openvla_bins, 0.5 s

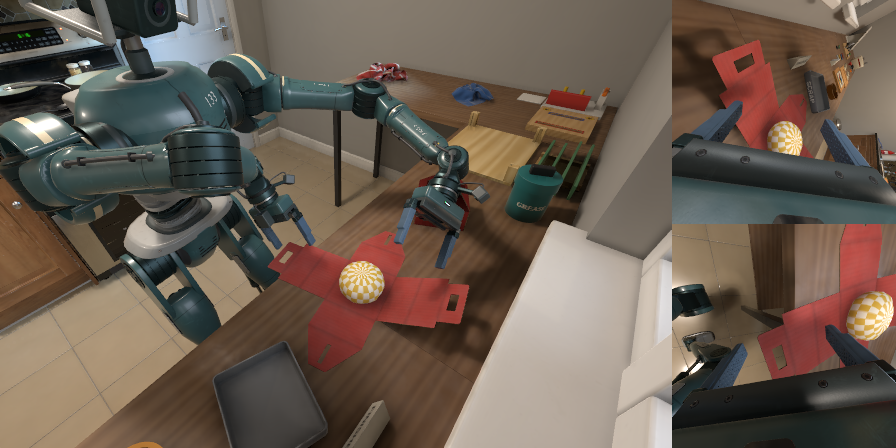R -108 45 796, 45 80 40, 77 -13 -62, 110. L 173 54 640, -40 89 -23, -79 -46 -40, 110. Base. Camera 583, -2 -76 -65

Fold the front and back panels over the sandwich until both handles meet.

128 128 128 128 128 128 255 149 128 127 123 63 143 255 128 128 128
